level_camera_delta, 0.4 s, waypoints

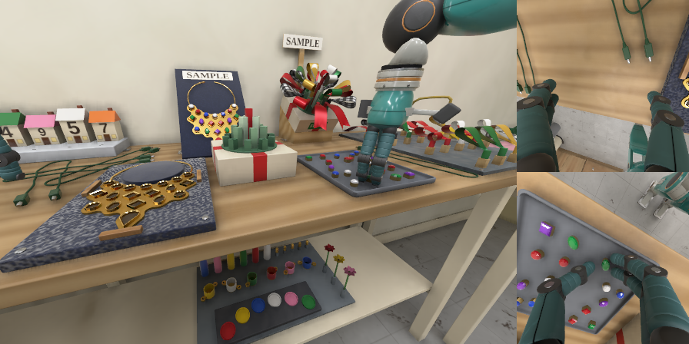R 222 138 328, 0 100 1, -66 0 -75, 21, tips 0 -20 145, 12 19 146, -12 19 146. L -380 65 192, -25 97 -7, 92 26 29, 126, tips 0 75 145, 12 -74 147, -12 -74 147. Base. Head -16 23. Camera 1009, 0 38 92, 100 0 0

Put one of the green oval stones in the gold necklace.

R501501500500498500487t500508500i500494500m500493501 L500500500 B500500500 E501500
